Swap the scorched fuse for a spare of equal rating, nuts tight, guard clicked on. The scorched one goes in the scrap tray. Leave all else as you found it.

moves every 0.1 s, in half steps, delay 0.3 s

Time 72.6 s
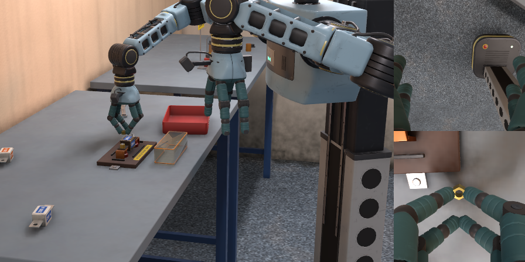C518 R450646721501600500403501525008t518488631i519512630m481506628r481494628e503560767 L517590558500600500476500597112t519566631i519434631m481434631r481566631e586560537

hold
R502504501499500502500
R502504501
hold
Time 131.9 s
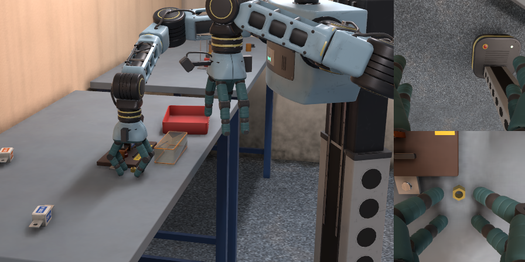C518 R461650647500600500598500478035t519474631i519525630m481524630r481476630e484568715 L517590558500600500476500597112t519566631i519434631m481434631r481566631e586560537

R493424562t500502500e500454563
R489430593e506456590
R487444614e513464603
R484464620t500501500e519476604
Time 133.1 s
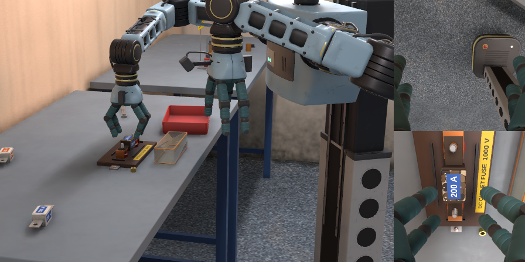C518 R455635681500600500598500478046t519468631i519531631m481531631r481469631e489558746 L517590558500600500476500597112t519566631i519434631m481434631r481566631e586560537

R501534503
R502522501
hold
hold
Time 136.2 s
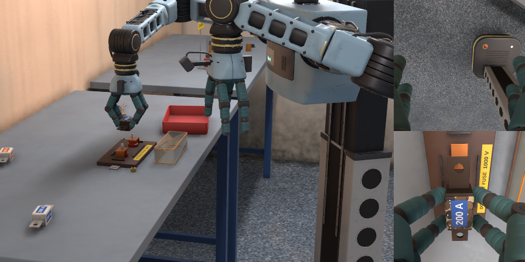C518 R455629684500600500597500477024t519480630i519520630m481520630r481480630e491556750 L517590558500600500476500597112t519566631i519434631m481434631r481566631e586560537

hold
hold
hold
hold
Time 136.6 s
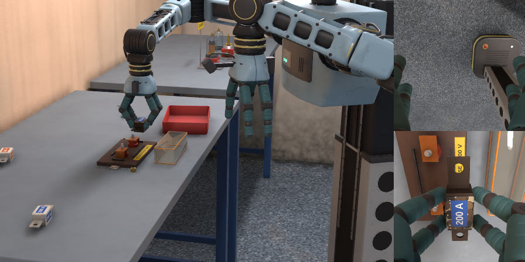C518 R466627678499600500597501477024t519480630i519520630m481520630r481480630e500556745 L529589552499600500476500597112t519566631i519434631m481434631r481566631e596560532

hold
hold
hold
hold
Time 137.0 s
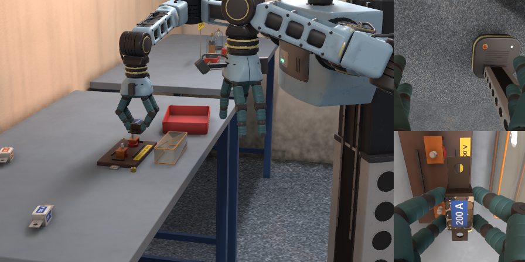C518 R463629680501600499597499477024t519480630i519520630m481520630r481480630e500556745 L525590554501600500476501597112t519566631i519434631m481434631r481566631e595560532

hold
hold
hold
hold
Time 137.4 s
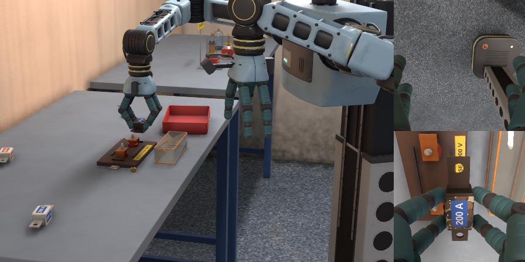C518 R464628679500600500597500477024t519480630i519520630m481520630r481480630e500556745 L527590553500600500476500597112t519566631i519434631m481434631r481566631e596560532

hold
R503498504
R510500521
R519498543
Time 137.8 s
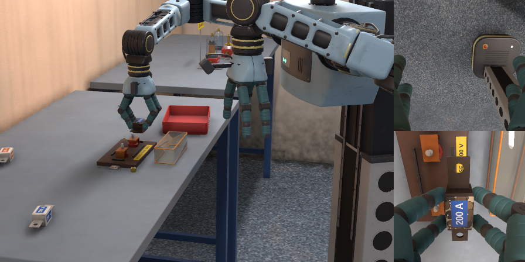C518 R464628679500600500597500477024t519480630i519520630m481520630r481480630e500556745 L527590553500600500476500597112t519566631i519434631m481434631r481566631e596560532

R534496575
R546494604
R556492629
R564488644
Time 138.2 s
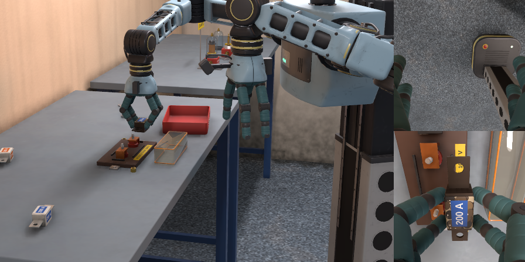C518 R465629683500600500597500477024t519480630i519520630m481520630r481480630e502556747 L526590553500600500476500597112t519566631i519434631m481434631r481566631e595560532

R566488652
R569486656
R569488656
R572490655
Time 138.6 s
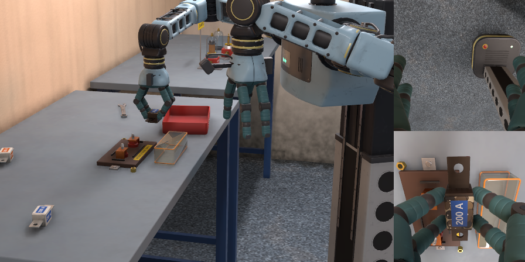C518 R474627703499600499597501477024t519480630i519520630m481520630r481480630e514558764 L526590553500600500476500597112t519566631i519434631m481434631r481566631e596560532

R569496651e657548548
R565502647e649552528
R559514631e628544513
R551526611e602532502
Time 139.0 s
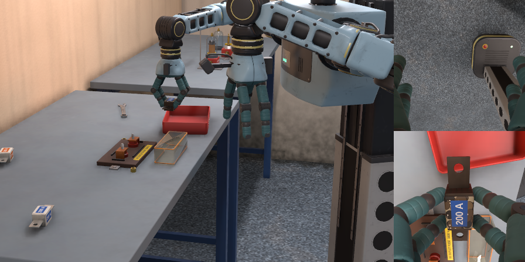C518 R484625728499600499597501477024t519480630i519520630m481520630r481480630e538564779 L526590553500600500476500597112t519566631i519434631m481434631r481566631e595560532

R539540582e572518499
R526546556e544510497
R516536530
R509520513
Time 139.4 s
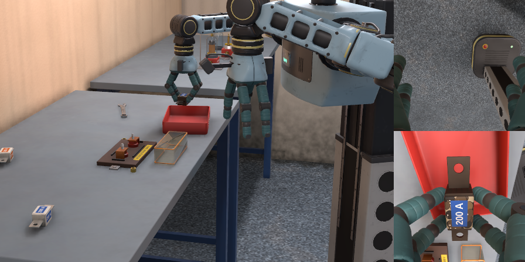C518 R493628749499600499597500477024t519480630i519520630m481520630r481480630e560571783 L527590553500600500476500597112t519566631i519434631m481434631r481566631e595560532

hold
hold
hold
hold
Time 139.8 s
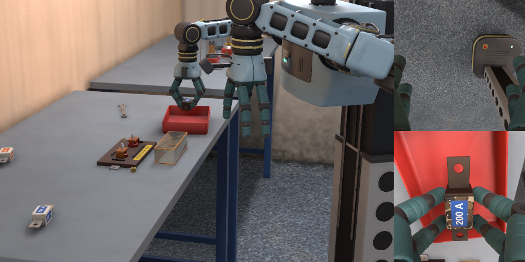C518 R495634754500600500597500477024t519480630i519520630m481520630r481480630e566573783 L526590553500600500476500597112t519566631i519434631m481434631r481566631e595560532

hold
R501498498
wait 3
R503516499
R503534499
R503546499
R500546500
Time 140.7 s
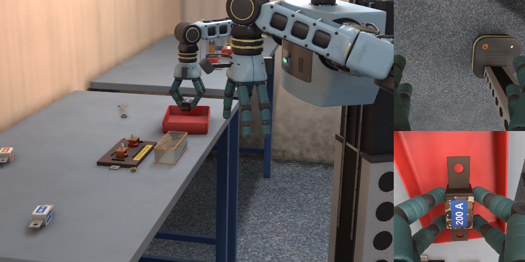C518 R495634754500600500597500477024t519480630i519520630m481520630r481480630e566573783 L526590553500600500476500597112t519566631i519434631m481434631r481566631e595560532

R502540501
R503536499
R503530499
R503526499e496504500
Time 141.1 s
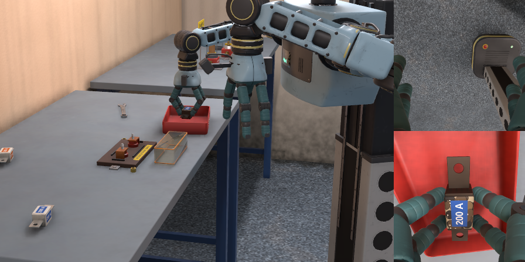C518 R495641754500600500597500477024t519480630i519520630m481520630r481480630e565572783 L526590553500600500476500597112t519566631i519434631m481434631r481566631e595560532

R502516501
hold
hold
hold
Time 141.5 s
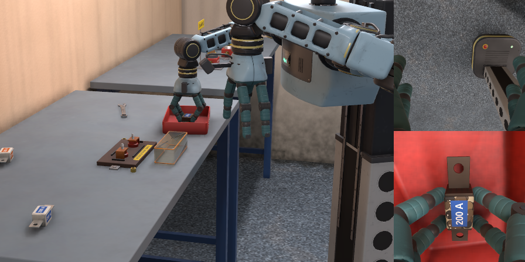C518 R495646754500600500597500477024t519480630i519520630m481520630r481480630e564571783 L526590553500600500476500597112t519566631i519434631m481434631r481566631e595560532

hold
Rt500507498i500488496m500488496r500512496
Rt500499500i500499500m500499500r500499500
Rt500498500i500502500m500502500r500498500
Rt500496500i500504500m500504500r500496500
Rt500492500i500509500m500509500r500492500
Rt500491501i500509500m500509500r500491500
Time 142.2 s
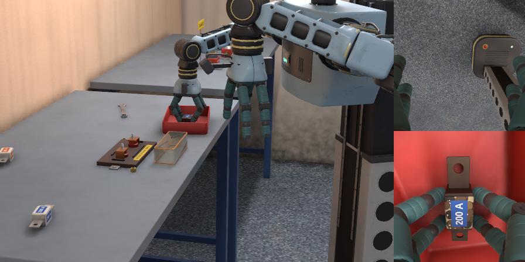C518 R495647754500600500597500477027t519478630i519521631m481521630r481478631e564572783 L526590553500600500476500597112t519566631i519434631m481434631r481566631e595560532

Rt500495501r500494500
hold
hold
hold
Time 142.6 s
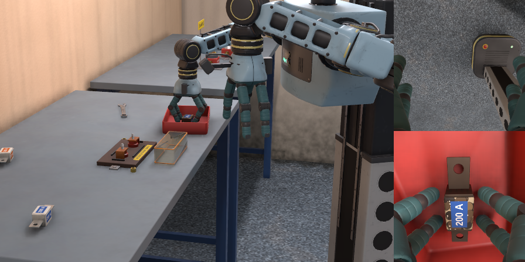C518 R495647754500600500597500477043t519470631i519529631m481529630r481471631e564572783 L526590553500600500476500597112t519566631i519434631m481434631r481566631e595560532

Rt500499500
hold
R503494499
R503486499
R503476499
R502464501
R502452501
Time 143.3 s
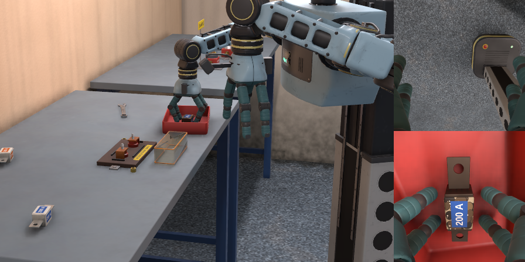C518 R495647754500600500597500477046t519469631i519531631m481531630r481470631e564572783 L526590553500600500476500597112t519566631i519434631m481434631r481566631e595560532

R502442501
R502434501
R501426498e507508499
R503436499
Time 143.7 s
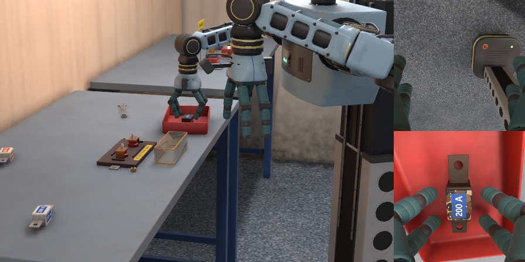C518 R496642754500600500597500477046t519469631i519531631m481531630r481470631e565572783 L526590553500600500476500597112t519566631i519434631m481434631r481566631e595560532

R503458499
hold
R502492501
hold
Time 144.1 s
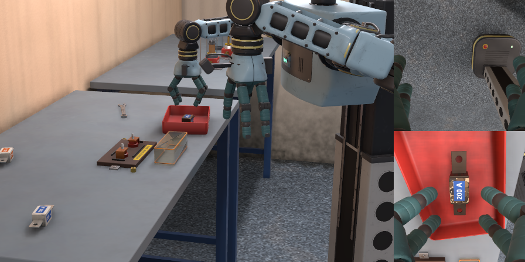C518 R495631754499600500597500477046t519469631i519531631m481531630r481470631e567573783 L526590553500600500476500597112t519566631i519434631m481434631r481566631e595560532

hold
hold
B504504500
B510512500
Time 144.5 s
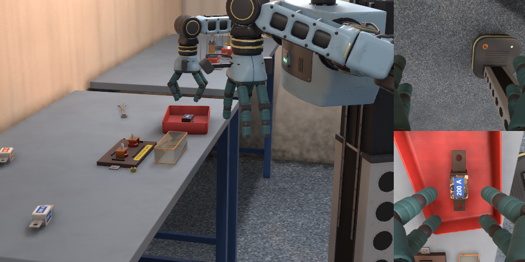C518 R495628754500600500597500477046t519469631i519531631m481531630r481470631e567573783 L526590553500600500476500597112t519566631i519434631m481434631r481566631e595560532

B517522500
R498498490503500499500 B523530500
B529537500
B534542500
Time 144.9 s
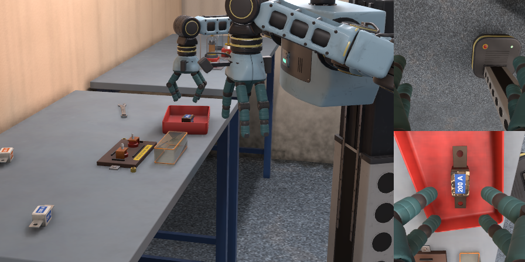C518 R494629751500600499597500477046t519469631i519531631m481531630r481470631e565573780 L525589551500600499476501597112t519566631i519434631m481434631r481566631e594560529

B538547501
B540550501
B541551500
B541551500
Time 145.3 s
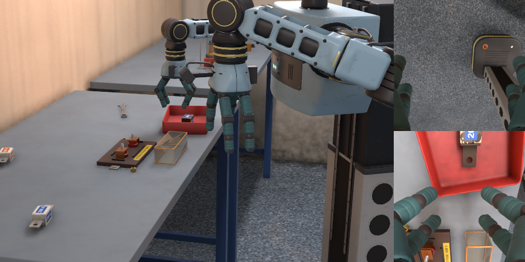C518 R485628731500600500597500477046t519469631i519531631m481531630r481470631e557573763 L516590530500600500476500597112t519566631i519434631m481434631r481566631e586560512

B540550500
B538548500
B534543500
B529537501
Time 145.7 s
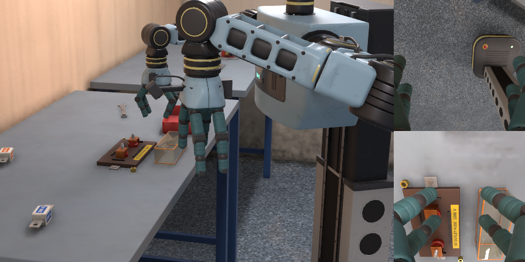C518 R473628705500600500597500477046t519469631i519531631m481531630r481470631e545573737 L504590504500600500476500597112t519566631i519434631m481434631r481566631e574560486

B524529501
B518522500
B511513500
hold
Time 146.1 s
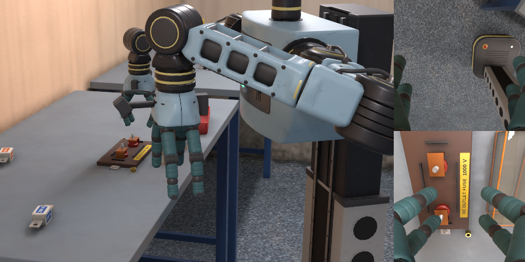C518 R463628683500600501597500478046t519469631i519531631m481531630r481470631e535573715 L494590482500600500476500597112t519566631i519434631m481434631r481566631e564560464

hold
R502500501 B500500500
R491500478
R477500444500498500500
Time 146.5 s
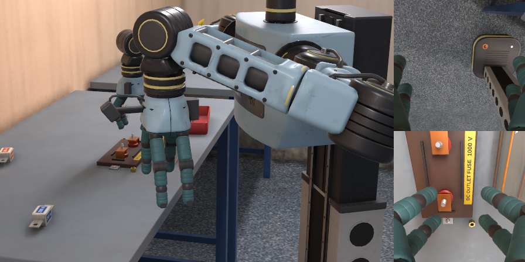C518 R460628678500600501597500478046t519469631i519531631m481531630r481470631e531573707 L492590477500600500476500597112t519566631i519434631m481434631r481566631e561560456

R464498408498496499500
R454498383497496501500
R448496364497496501500
R443494350499496502500
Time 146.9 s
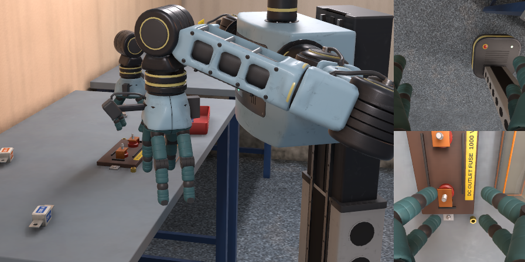C518 R458629673500600500598500478046t519469631i519531631m481531630r481470631e528572708 L492590478500600500476500597112t519566631i519434631m481434631r481566631e561560456

R440492344499496502500
R440492340500496500500e339448423
R440492340497496501500e350448406
R440492340497496501500
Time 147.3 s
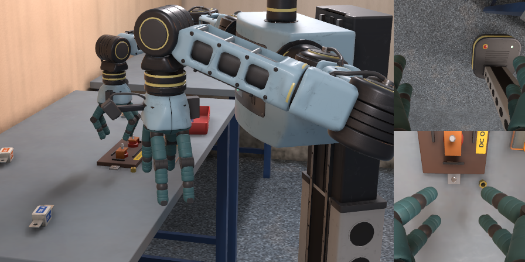C518 R449628652500600500598500480046t519469631i519531631m481531630r481470631e507566705 L492590478500600500476500597112t519566631i519434631m481434631r481566631e561560456

R439494341
R438494339499496502500
R438498339
R438500339496496503500
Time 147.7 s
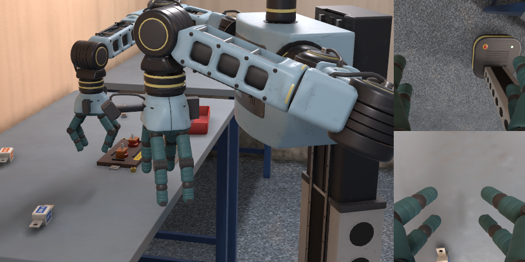C518 R439627626501600501598499483046t519469631i519531631m481531630r481470631e482558692 L492590477500600500476500597112t519566631i519434631m481434631r481566631e561560456

R441508342496496503500e434506350
R443514350496496503500e449516349
R451524366496496503500e463524356
R457534386496496503500e477532372
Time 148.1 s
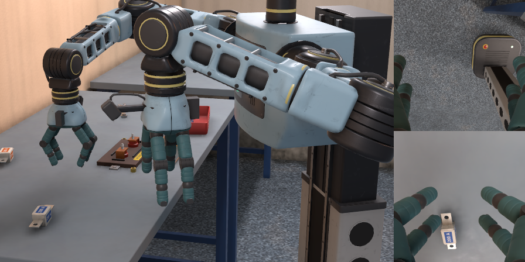C518 R429627600501600501599499484046t519469631i519531631m481531630r481470631e465555669 L492590477500600500476500597112t519566631i519434631m481434631r481566631e561560456

R470544418498496504500
R479550449498496504500
R490540475
hold
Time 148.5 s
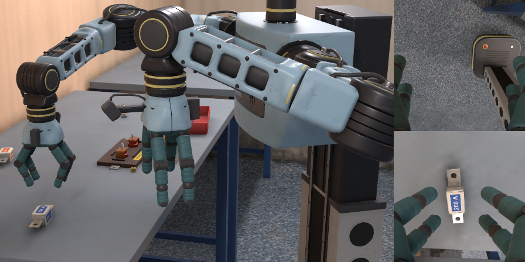C518 R421631579501600500599499487046t519469631i519531631m481531630r481470631e458558646 L492590477500600500476500597112t519566631i519434631m481434631r481566631e561560456

hold
hold
hold
hold
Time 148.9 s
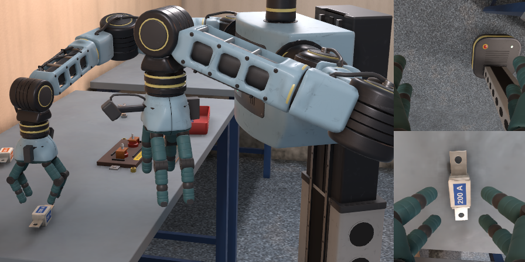C518 R419637574500600500599500488046t519469631i519531631m481531630r481470631e458562638 L492590477500600500476500597112t519566631i519434631m481434631r481566631e561560456

hold
R500498504
hold
R500498504
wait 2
R504516504501494498500
R505532507501492498500
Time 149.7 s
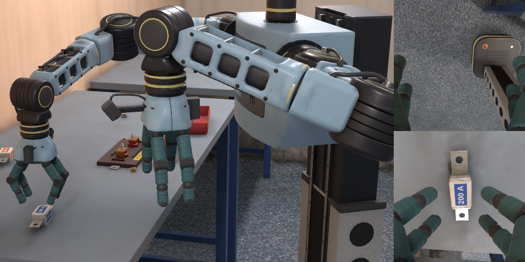C518 R419637574500600500599500488046t519469631i519531631m481531630r481470631e458563638 L492590477500600500476500597112t519566631i519434631m481434631r481566631e561560456

R504542504501492498500
R503544504
R503538504
R503534504
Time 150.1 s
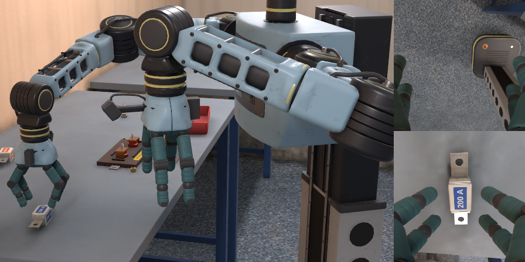C518 R419640575500600500600500491046t519469631i519531631m481531630r481470631e458564637 L492590477500600500476500597112t519566631i519434631m481434631r481566631e561560456

R503522504
hold
hold
hold
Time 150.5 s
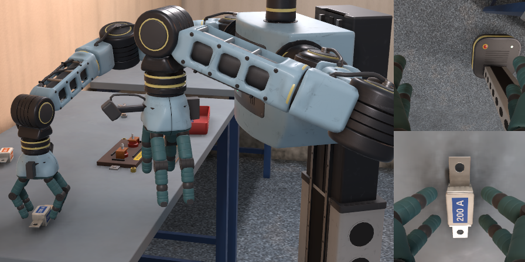C518 R419647575501600500600499492046t519469631i519531631m481531630r481470631e458567636 L492590477500600500476500597112t519566631i519434631m481434631r481566631e561560456

hold
Rt500512500i500489500m500489500r500511500
hold
Ri500490500m500489500
Rt500504499i500493499m500494499r500506499
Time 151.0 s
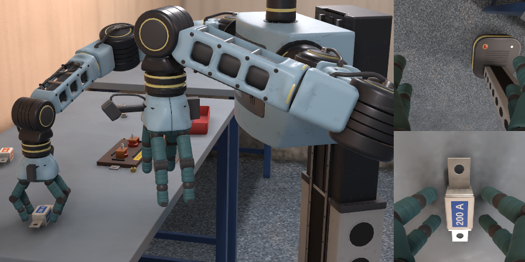C518 R419648575501600500600499492046t519469631i519531631m481531630r481470631e458568636 L492590477500600500476500597112t519566631i519434631m481434631r481566631e561560456

Rt500508497i500486496m500487496r500513496
Rt500514494i500478491m500479492r500522491
R502494501499500502500t500515494i500477490m500478491r500523490
R502486501t500514495i500478491r500522491
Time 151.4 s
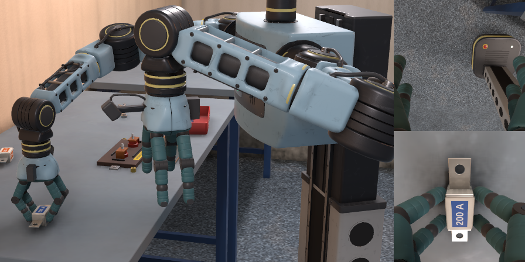C518 R419648575501600500600499492027t519479631i519522631m481522631r481479631e458568636 L492590477500600500476500597112t519566631i519434631m481434631r481566631e561560456

R501474503t500513495r500521492
R501460503e499476506 Le498500499
R503448504e497470505
R504438502e499468506
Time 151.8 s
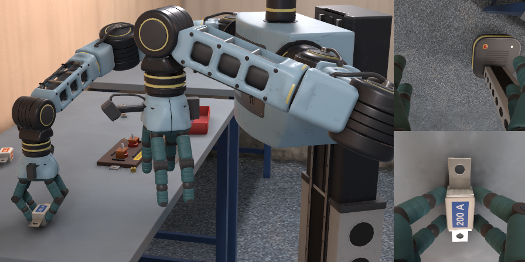C518 R419647575500600500600500492024t519481630i519521631m481521630r481480630e458568637 L492590477500600500476500597112t519566631i519434631m481434631r481566631e561560456

R504428502e502464510
R503420504e501462507
R501430503
R503454504
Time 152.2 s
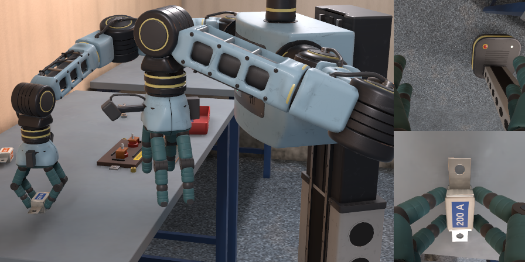C518 R419639575500600500600500492024t519480630i519521631m481521630r481480630e458564638 L492590477500600500476500597112t519566631i519434631m481434631r481566631e561560456

hold
R502490501
hold
hold
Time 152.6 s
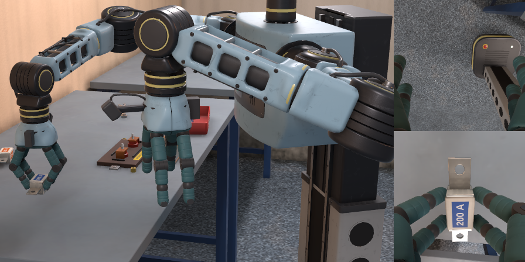C518 R419629575500600500600500492024t519480630i519521631m481521630r481480630e458558640 L492590477500600500476500597112t519566631i519434631m481434631r481566631e561560456

hold
R503498504
B499498500
B495491500
B489482500
